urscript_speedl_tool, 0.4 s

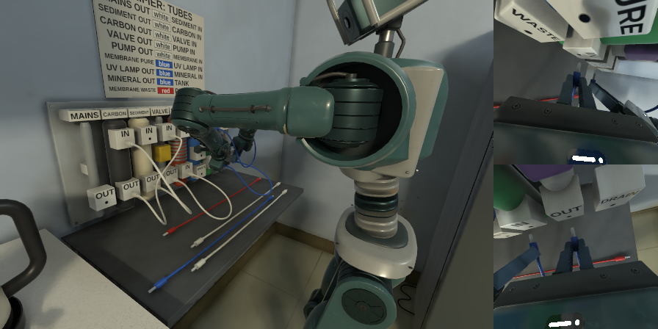R -44 303 1021, -36 91 22, 54 1 84, 12. L -94 305 952, 0 60 80, 33 -75 57, 12. Base. Camera 427, 1 30 95, 100 -4 0

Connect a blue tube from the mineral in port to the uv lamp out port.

speedl(in_tool([0.008, -0.001, 0.006, 0.00, 0.00, 0.00]), a=5) # right
rq_move(255) # right
speedl(in_tool([0.008, -0.001, 0.005, 0.00, 0.00, 0.00]), a=5) # left
rq_move(254) # left
set_base([0.000, 0.000, 0.000])
